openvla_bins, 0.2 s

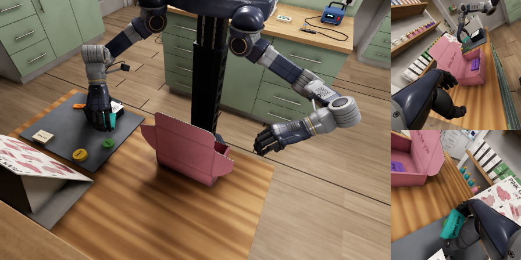R -328 -39 880, -4 68 73, 15 73 -67, 74, tips 16 4 125, 21 93 125, 4 93 125, -12 93 121, -27 89 109. L 237 57 760, -30 66 69, 95 17 25, 58, tips 15 -10 125, 21 -83 125, 4 -84 125, -13 -84 121, -28 -86 109. Base. Camera 1609, 4 -68 -73

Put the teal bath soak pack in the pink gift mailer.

171 123 135 129 104 104 158 128 128 128 128 128 128 128 128 128 128 128 128 128 128 128 128 128 128 128 128 128 153 128 128 128 128 128 128 128 128 128 128 128 128 128 128 128 128 128 128
